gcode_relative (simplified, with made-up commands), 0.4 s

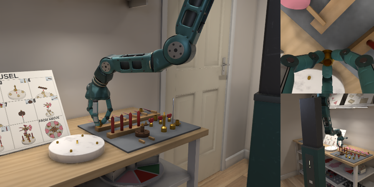R 512 71 870, 2 -3 -100, -100 -4 -1, 16, tips 0 -15 152, 15 9 153, -15 9 153. Base. Camera -190 739 1162, 59 -79 -18, -80 -60 0

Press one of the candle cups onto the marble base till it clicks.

G91 G1 X1.9 Y66.3 Z23.9 A1.1 B2.5 C-0.5 S1.3
